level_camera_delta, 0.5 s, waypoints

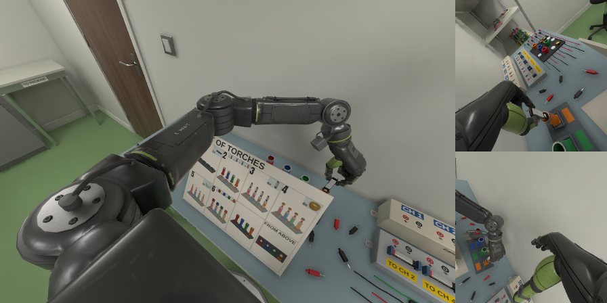R 388 87 206, 0 100 -1, 14 1 99, 96, tips 15 -12 123, 21 106 124, 4 106 125, -13 107 122, -28 104 102. L 331 438 286, -1 100 2, -75 -2 66, 4, tips 15 -33 124, 16 -60 125, 7 -45 63, -10 -42 56, -22 -42 51. Base. Head 38 47. Camera 618, 0 73 68, 100 0 0

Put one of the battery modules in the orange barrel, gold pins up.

R500500500500501500500 L500508500500500500496t502486496i503514495m500500500r500500500l500500500 B500500500
